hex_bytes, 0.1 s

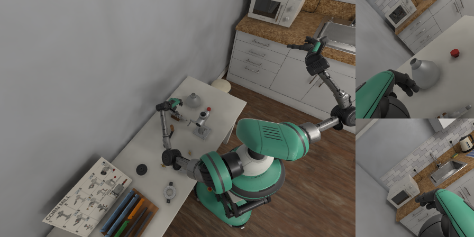R 563 632 792, -41 27 87, 91 2 42, 96, tips 15 -12 123, 21 106 124, 4 106 125, -13 107 122, -28 104 102. L -103 1113 751, 9 99 13, -57 16 -80, 53, tips 15 -13 124, 24 -81 125, 7 -81 125, -10 -40 67, -21 -39 60. Base. Camera 1257, -8 86 51, 100 9 0

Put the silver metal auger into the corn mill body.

80080080080080080000080080080080080080080080080080080080080080080079E81984A78C7F87FF715800800800800800800800800800800800800800800800800800800
